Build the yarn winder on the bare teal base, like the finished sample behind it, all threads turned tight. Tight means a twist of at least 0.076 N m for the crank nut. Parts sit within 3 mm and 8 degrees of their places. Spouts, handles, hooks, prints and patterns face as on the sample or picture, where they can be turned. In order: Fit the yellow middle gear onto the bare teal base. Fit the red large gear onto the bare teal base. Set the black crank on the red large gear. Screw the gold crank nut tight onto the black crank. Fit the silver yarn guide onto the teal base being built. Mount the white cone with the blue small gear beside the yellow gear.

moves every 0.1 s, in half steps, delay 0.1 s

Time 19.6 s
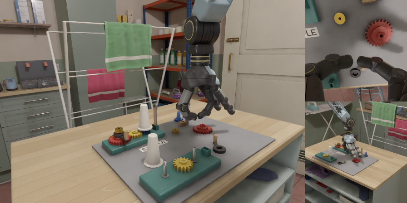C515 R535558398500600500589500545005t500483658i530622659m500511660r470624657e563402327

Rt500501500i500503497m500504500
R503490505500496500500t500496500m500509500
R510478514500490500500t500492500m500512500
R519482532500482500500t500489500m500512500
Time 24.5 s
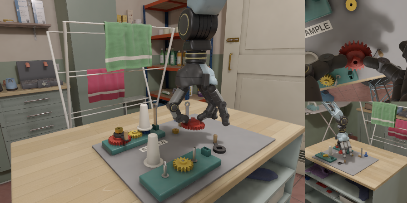C515 R528555385499600500597501525029t500471658i530594676m500524661r470595676e558398315

R457478421500540500500
R459480424500540500500
R459482424498540500500
R457482423498540500500
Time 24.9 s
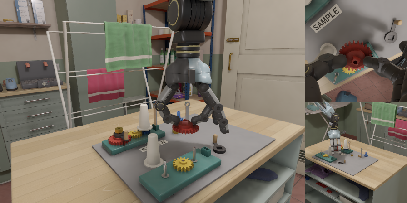C515 R519551369500600500600500496029t500471658i530594676m500524661r470595676e553395299

R457482423500540500500
R459486424500540500500
R459496424500540500500
R460510428500538500500
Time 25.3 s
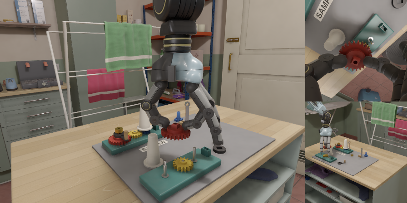C515 R511547353500600500595500468029t500471658i530594676m500524661r470595676e549393284

R468530441498530500500e476518463
R482548466498516500500e473526493
R494546489500506500500e478524508
R500526498
